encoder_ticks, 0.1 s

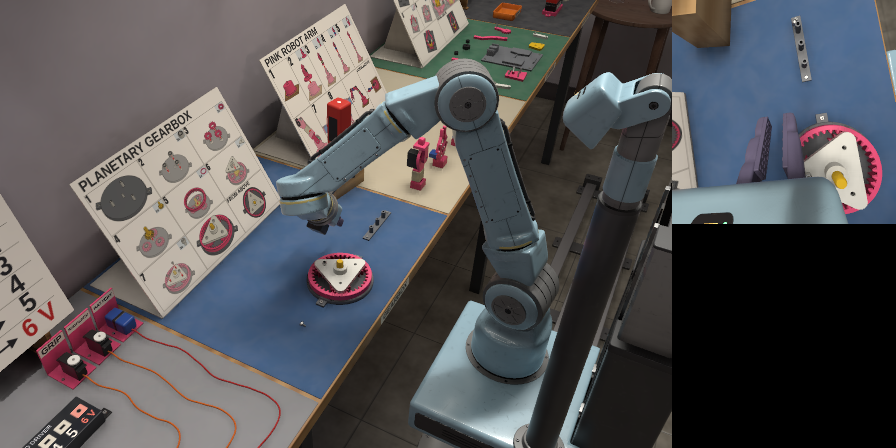R joints 5 18 33 116 -73 91 -67, 445 32 84, 2 -64 -77, -100 -2 -1, 15. Torso joints 326. Base. Camera -79 922 900, 40 -67 -62, -87 -50 -1
2101,2251,2419,3370,1217,3087,1286,15,326,0,0,2048

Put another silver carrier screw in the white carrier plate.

2247,2201,2417,3390,1361,2906,1184,15,326,0,0,2048
